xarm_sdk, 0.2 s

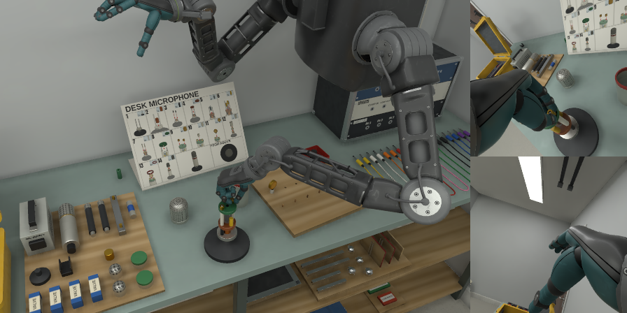R 583 -62 629, 76 30 -57, 61 -7 79, 96, tips 15 -12 123, 21 106 124, 4 106 125, -13 107 122. L 377 112 184, 0 0 -100, -79 61 0, 2, tips 15 -37 124, 24 -55 126, 5 -53 124, -10 -42 56. Base. Camera 734 885 1009, -33 -71 -62, -91 41 2
right.set_servo_cartesian([582.6, -61.9, 629.3, 125.8, -13.9, 101.9])
right.set_gripper_position(850)
right.move_thumb(15.0, -12.1, 123.1)
right.move_index(21.1, 105.7, 124.2)
right.move_middle(4.0, 106.3, 125.3)
right.move_ring(-12.5, 106.7, 121.6)
left.set_servo_cartesian([376.6, 112.0, 183.9, 179.9, 0.3, -127.9])
left.set_gripper_position(20)
left.move_thumb(14.7, -36.7, 124.0)
left.move_index(23.7, -54.6, 125.9)
left.move_middle(5.4, -53.3, 124.4)
left.move_ring(-10.0, -41.9, 56.2)
base.move(0.0, 0.0, 0.0)

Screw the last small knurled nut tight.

right.set_servo_cartesian([582.6, -62.3, 629.3, 125.9, -13.8, 101.9])
right.move_thumb(14.9, -12.0, 123.1)
left.set_servo_cartesian([376.8, 111.4, 183.8, 180.4, -0.2, -153.1])
left.set_gripper_position(0)
left.move_thumb(16.1, -47.6, 120.5)
left.move_index(22.4, -47.7, 123.4)
left.move_middle(5.4, -49.6, 122.7)
left.move_ring(-10.0, -43.7, 55.4)
base.move(-0.1, 0.0, 0.0)
